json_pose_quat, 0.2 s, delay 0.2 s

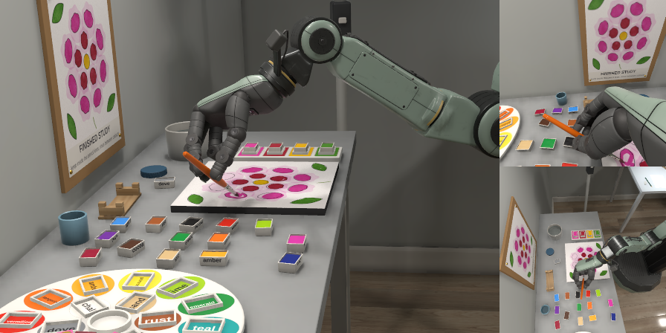R 702 325 87, 11 61 -79, 97 -25 -6, 6, tips 20 42 149, 31 66 150, 8 68 150, -14 52 68. Camera 356 1390 425, 25 -93 -29, -97 -24 -5
{"arm": {"position": [0.702, 0.325, 0.087], "rotation": [0.222, -0.753, -0.571, -0.241], "gripper": 0.006, "thumb": [0.020, 0.042, 0.149], "index": [0.031, 0.066, 0.150], "middle": [0.008, 0.068, 0.150], "ring": [-0.014, 0.052, 0.068]}}

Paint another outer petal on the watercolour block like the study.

{"arm": {"position": [0.721, 0.316, 0.088], "rotation": [0.222, -0.752, -0.571, -0.242], "gripper": 0.000, "thumb": [0.022, 0.059, 0.143], "index": [0.029, 0.055, 0.146], "middle": [0.007, 0.062, 0.147], "ring": [-0.013, 0.052, 0.068]}}
